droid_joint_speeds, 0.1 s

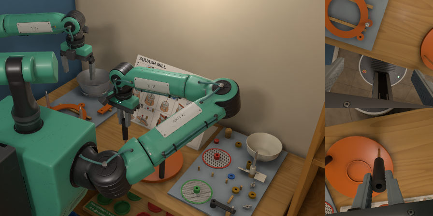R joints 113 34 -98 125 -72 84 -84, 423 -93 207, 1 -1 -100, 14 99 -1, 21. L joints 120 38 -92 110 -62 97 -107, 482 138 328, 0 0 -100, 0 -100 0, 110. Torso joints 620. Base. Camera -575 -683 1108, 74 33 -58, 42 -91 3

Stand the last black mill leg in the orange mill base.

[-0.18, 0.00, -0.12, 0.08, -0.25, -0.12, 0.08, 1.00, 0.00, 0.00, 0.00, 0.00, 0.00, 0.00, 0.00, 0.00, 0.000, 0.000, 0.000, 0.00]
